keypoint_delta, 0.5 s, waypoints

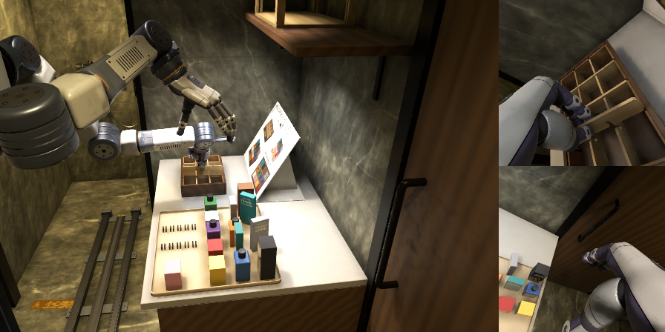R -97 326 785, 0 100 0, 100 0 -8, 96, tips 15 -12 123, 21 106 124, 4 106 125, -13 107 122, -28 104 102. L -176 677 1277, -10 99 7, 23 9 -97, 0, tips 15 -38 125, 24 -52 126, 6 -54 126, -10 -41 59, -22 -41 53. Base. Camera 772, 1 47 88, 100 -1 0

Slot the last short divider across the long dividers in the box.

R500500500 L501506500501499506503500497t502492498i499504499m500503499r500500500l500500500
